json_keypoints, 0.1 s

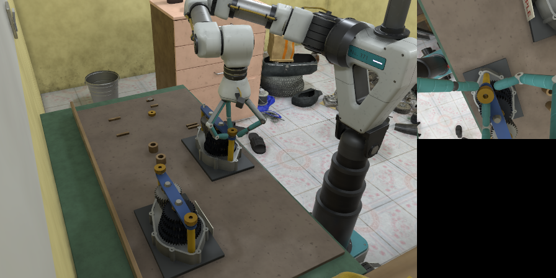R 424 -116 973, 0 1 -100, 59 -81 -1, 31, tips 0 -21 167, 19 10 167, -20 11 167. Base. Camera 912 560 1563, -42 -70 -57, -86 51 1
{"arm": {"points": [424.6, -117.3, 1093.3, 409.2, -96.0, 973.5, 439.2, -137.0, 973.1], "thumb": [0.0, -21.1, 166.6], "index": [19.5, 10.1, 166.8], "middle": [-19.7, 10.5, 166.8]}, "base": [0.0, 0.0, 0.000]}

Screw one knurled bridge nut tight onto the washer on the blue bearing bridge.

{"arm": {"points": [424.6, -117.1, 1093.1, 408.4, -96.6, 973.3, 439.8, -136.3, 972.9], "thumb": [0.0, -20.8, 165.9], "index": [20.2, 10.3, 166.8], "middle": [-18.9, 10.4, 166.7]}, "base": [0.0, -0.1, 0.000]}
